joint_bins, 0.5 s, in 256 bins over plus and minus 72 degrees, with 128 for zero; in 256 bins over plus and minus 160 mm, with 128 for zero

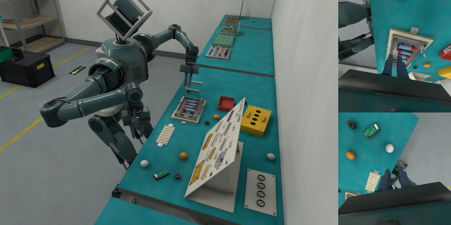R joints 101 100 -88 134 -82 100 -93, 271 -383 154, 1 0 -100, -79 -62 -1, 24. L joints 107 74 -110 130 -73 62 -40, 341 197 114, 1 -45 -90, 100 0 1, 13. Torso joints 334. Base. Camera 644 -1100 826, -25 78 -57, 95 32 2

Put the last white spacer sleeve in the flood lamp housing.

128 128 128 128 128 128 128 55 125 125 127 128 124 124 130 0 128 128 128 128
